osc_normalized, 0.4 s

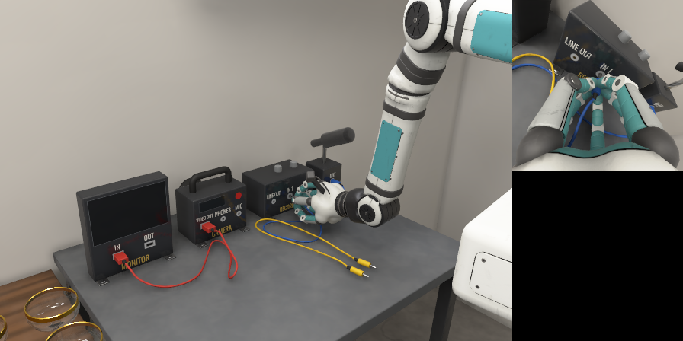R 717 -236 48, 94 -12 -31, -21 -93 -29, 8, tips 0 -12 146, 11 -3 146, 6 9 146, -7 11 147, -14 -4 146. Base. Camera 34 603 573, 66 -65 -38, -70 -71 1

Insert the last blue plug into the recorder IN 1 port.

[0.101, -0.015, 0.000, 0.000, 0.000, 0.000, 0.80, 0.000, 0.000, 0.006, 0.000, 0.000, 0.000, 0.000, 0.000, 0.000, 0.000, 0.000, 0.000, 0.000, 0.000, 0.000, 0.000, 0.000, 0.000]
